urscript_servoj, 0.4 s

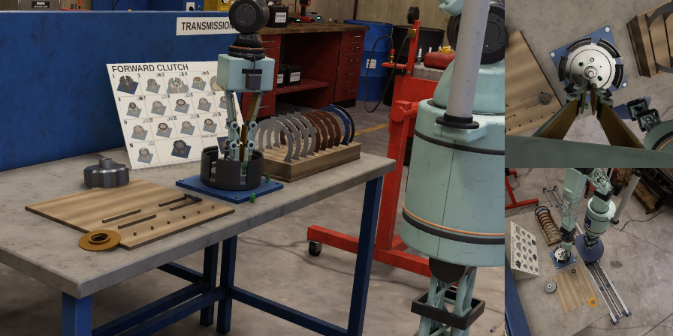R joints -30 41 135 6 4 54, 494 272 92, -1 0 -100, -50 -86 0, 10. Torso joints 241. Camera -522 1673 535, 55 -79 -27, -81 -59 8
servoj([-0.5254, 0.7221, 2.3528, 0.1067, 0.0718, 0.9471])
rq_move(240)
set_torso([0.241])

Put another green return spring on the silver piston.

servoj([-0.5277, 0.7364, 2.3534, 0.0667, 0.0543, 0.9873])
rq_move(255)
